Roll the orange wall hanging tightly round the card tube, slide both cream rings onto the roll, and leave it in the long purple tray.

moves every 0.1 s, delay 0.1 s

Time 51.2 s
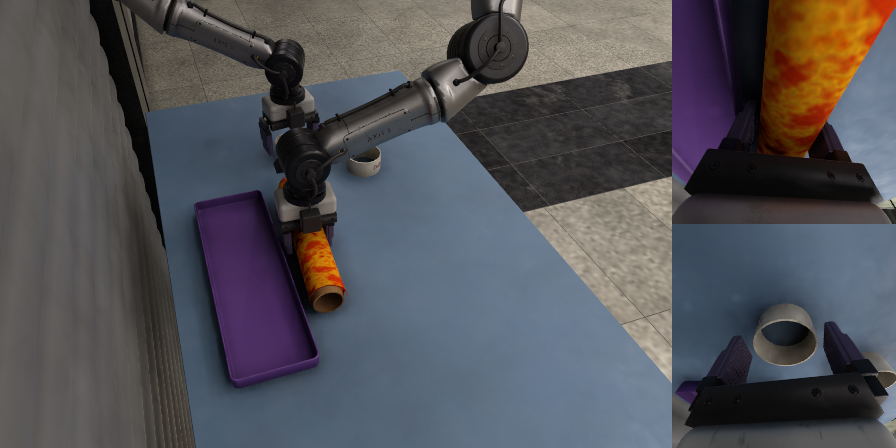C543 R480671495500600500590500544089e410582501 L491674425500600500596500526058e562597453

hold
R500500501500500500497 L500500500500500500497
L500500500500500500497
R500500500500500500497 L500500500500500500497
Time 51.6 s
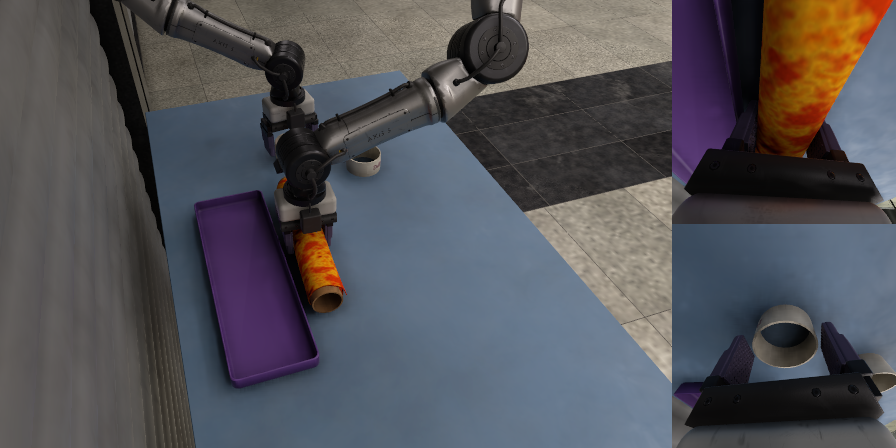C543 R480671496500600500590500544084e410583501 L491674425500600500596500526055e562597453

hold
R500500500500500500497 L500500500500500500497
hold
R500500500500500500497 L500500500500500500497
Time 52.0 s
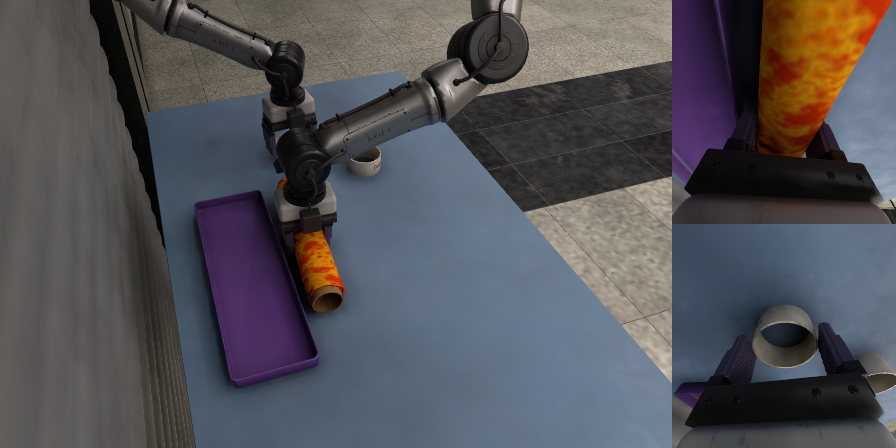C543 R480671496500600500590500544078e410583502 L491674425500600500597500526054e562597453

L500500500500500500497
R500500500500500500497 L500500500500500500497
L500500500500500500497
R500500500500500500497 L500500500500500500497
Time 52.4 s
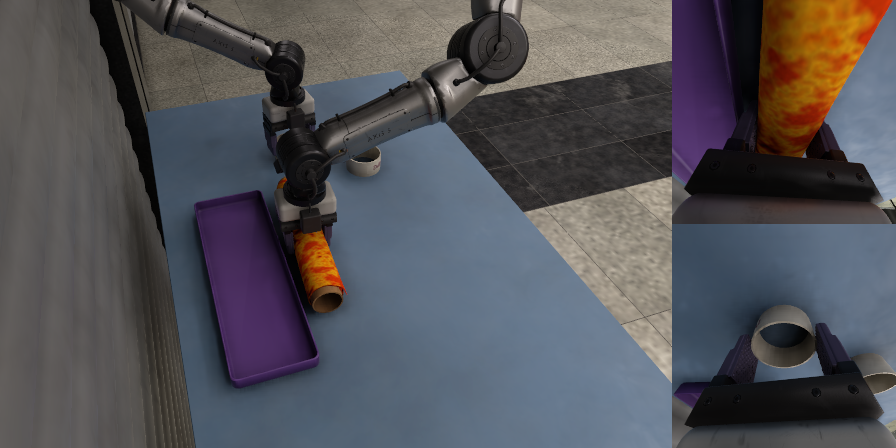C543 R480671496500600500590500544071e410583502 L491674425500600500597500526054e562597453

L500500500500500500497
R502497500499500499497 L500497500500500500497
R512484501493500497497 L501486500500500500497e508497494
R522470502488500494497 L504474500500499500497e515496491
R526468499484500492497 L512470501500498500497e524497492
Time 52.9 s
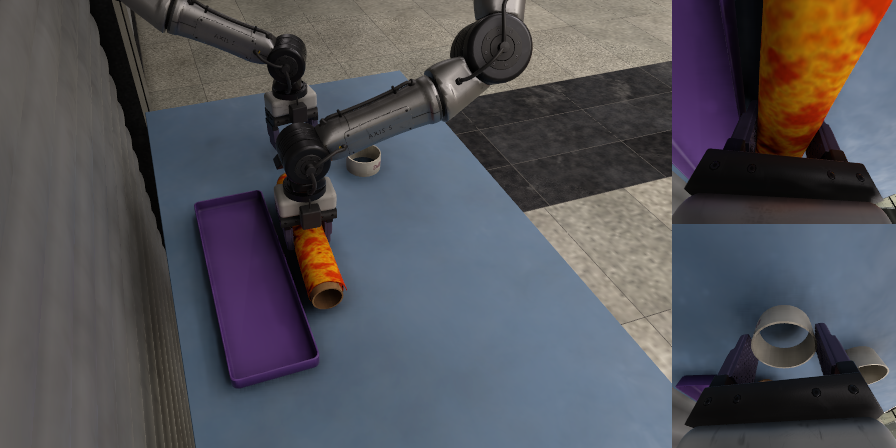C543 R483666496503600494590500544071e409583502 L491670425500600499597500526054e563597453

R523474494482500491497 L522474502501498500497
R521478492482500491497e499505509 L533478503501497500497
R520478492482500491497e500505509 L540481503500497500497
R520477492482500491497 L543483504500496500497
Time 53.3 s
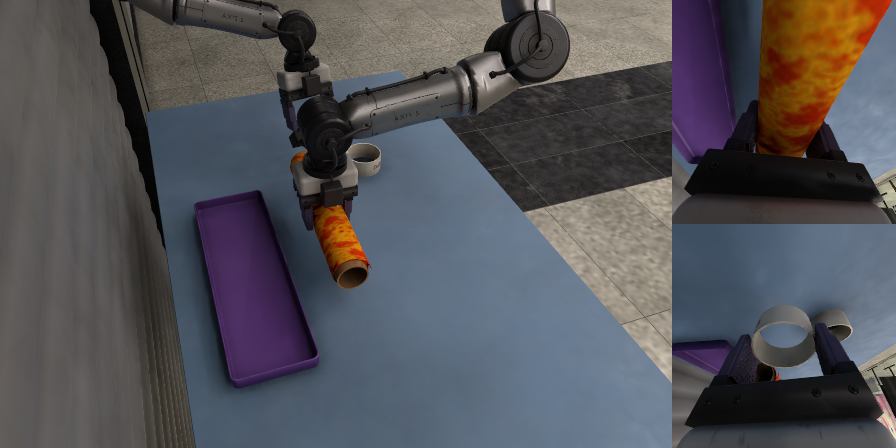C543 R493654493516593467590500544071e408585507 L504658426500600500595500530054e581595450

R520478493482500491497 L543483504500496500497
R519478493482500491497 L543483504500496500497
R519477492482500491497e505508510 L544483504500496499497
R519478492482500491497e506508508 L543483504501496499497
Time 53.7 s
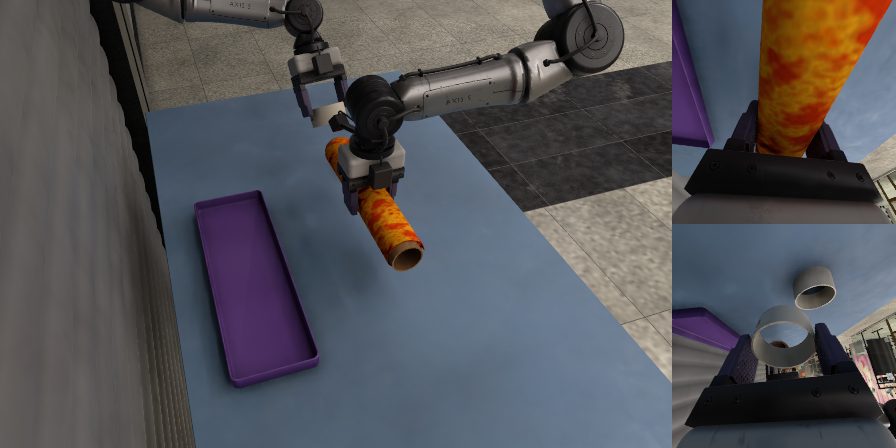C543 R501645490527579445590500544071e410588512 L522651428500600499593500536054e599592452

R520479492482500491497e508509508 L543482503501496500500
R520481492482500491497e510510508 L544483504500496500500
R521482492482500491497e511511507 L544483504500496500500
R521484491482500491497e513511505 L543483504500496500497
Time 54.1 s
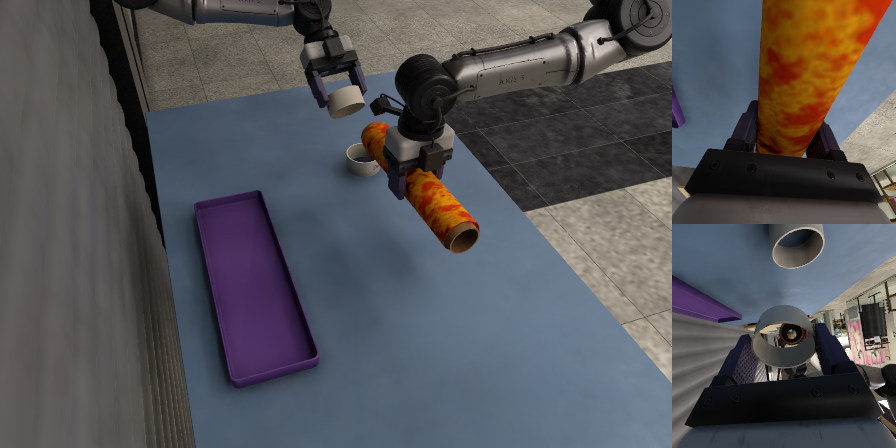C543 R509637487535561429590500544071e412591514 L538645430500600500591500541054e613587454

R520485490482500491497e515511504 L540484503500496500497
R521487489482500491497e516510502 L526490502500498500497
R521489490482500491497e518510501 L509496501501499500497
R521489489481500491497e520510499 L499499500501500500497
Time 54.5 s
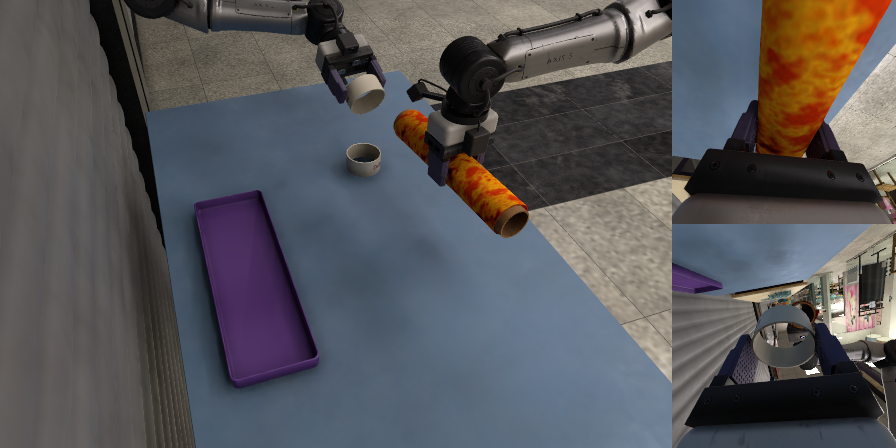C543 R518631483541536416590499544071e418596516 L552639431499600500590501544054e627578457

R521490489482500492497e521509497
R522490489482500492497e523509495 L501500500
R520491490483500492500e522507494
R512494494489500494497
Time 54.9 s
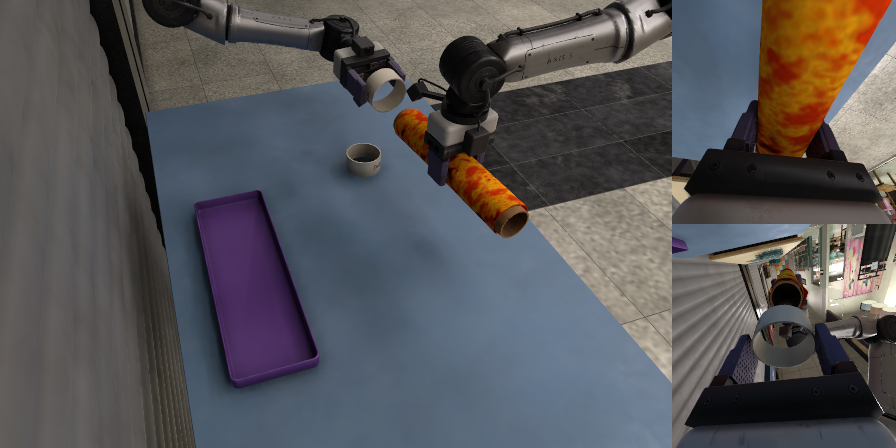C543 R527627478544507410590500544071e427599515 L551639431500600500590500544054e627578457

R504498498496500498497
R500500500500500500497
R499500500501500500497
R500500500500500500497
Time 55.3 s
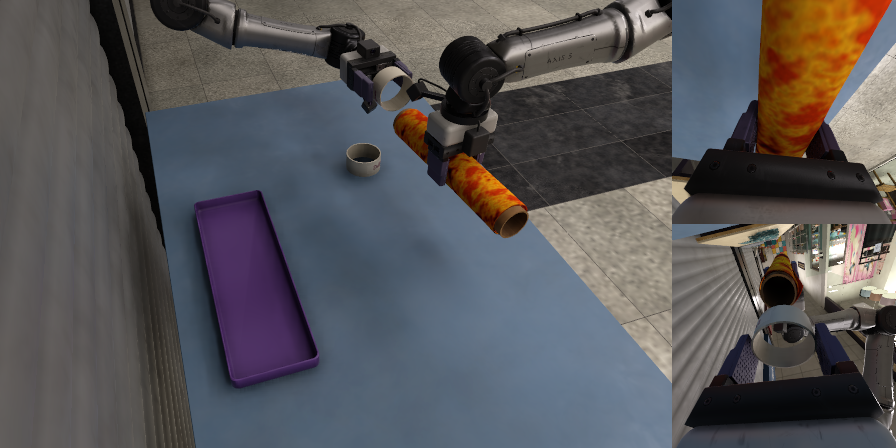C543 R529626477544500410590500544071e431601514 L551639431500600500590500544054e628578457

R500500500500500500497
R501503499
R504514494
R507526489500500500497
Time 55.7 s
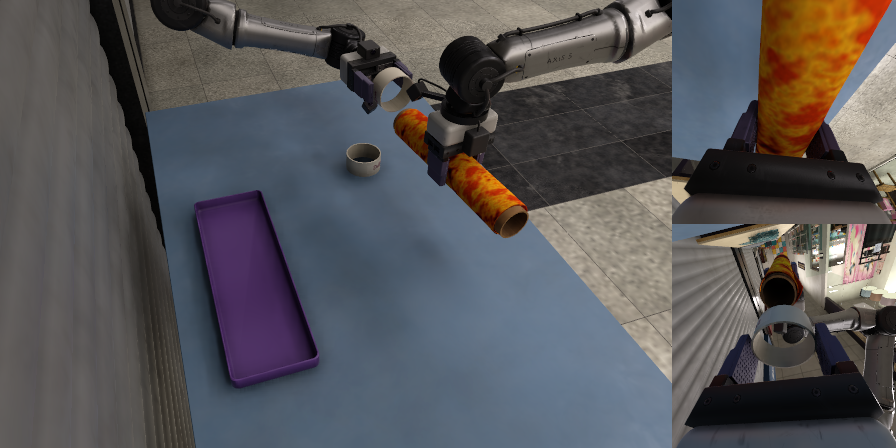C543 R529627477544500410590500544071e431601514 L551639431500600500590500544054e628578457

R509524486500500500497
R509514485500500500497
R508506485e511499489
R508502484
